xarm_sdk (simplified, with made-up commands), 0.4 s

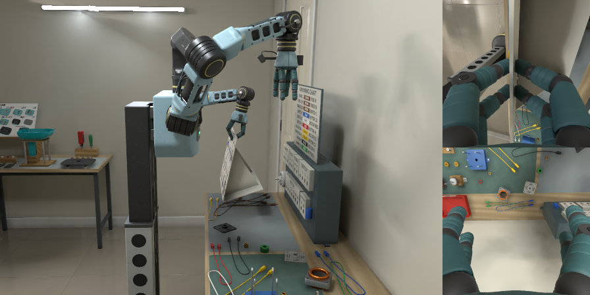R 402 -278 620, 0 0 -100, 0 100 0, 112, tips 19 -66 131, 19 66 131, -19 66 131, -19 -66 131. L 289 348 361, -24 -1 -97, 97 1 -24, 0, tips 19 3 128, 19 -9 129, -19 -10 130, -19 2 129. Base. Camera 148 -1539 713, 4 98 -21, 100 -4 1
right.set_servo_cartesian([402.2, -278.4, 619.7, 179.9, -0.1, 180.0])
right.set_gripper_position(850)
right.move_thumb(18.6, -65.8, 131.2)
right.move_index(18.6, 65.7, 131.2)
right.move_middle(-18.6, 65.7, 131.2)
right.move_ring(-18.6, -65.7, 131.2)
left.set_servo_cartesian([288.9, 348.1, 360.7, -166.0, 0.7, 90.5])
left.set_gripper_position(0)
left.move_thumb(18.5, 3.0, 128.3)
left.move_index(18.6, -9.4, 129.4)
left.move_middle(-18.6, -9.9, 130.1)
left.move_ring(-18.6, 2.2, 129.1)
base.move(0.0, 0.0, 0.0)

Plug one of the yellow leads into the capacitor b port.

right.set_servo_cartesian([402.1, -278.6, 619.6, 179.9, -0.1, 180.0])
left.set_servo_cartesian([263.2, 450.7, 360.6, -165.6, -0.2, 90.2])
left.move_thumb(18.5, -16.0, 116.3)
left.move_index(18.6, 24.6, 104.4)
left.move_middle(-18.6, 27.1, 103.0)
left.move_ring(-18.6, -32.2, 99.3)
